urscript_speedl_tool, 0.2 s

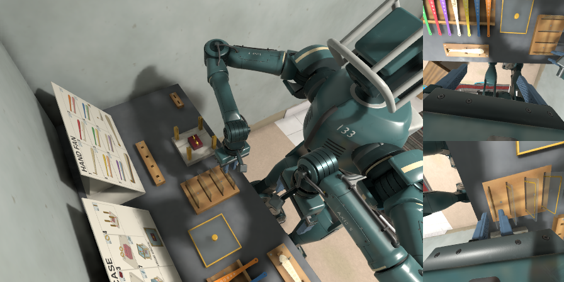R 97 885 533, -1 100 0, -87 -1 -50, 22. L 231 698 302, 0 100 0, -32 0 95, 110. Base. Camera 1768, 3 81 59, 100 -4 0

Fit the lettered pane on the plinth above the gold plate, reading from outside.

speedl(in_tool([-0.009, -0.005, 0.044, 0.04, 0.06, 0.00]), a=5) # right
rq_move(203) # right
speedl(in_tool([0.000, 0.000, 0.000, 0.00, 0.00, 0.00]), a=5) # left
rq_move(0) # left
set_base([0.000, 0.000, 0.00])
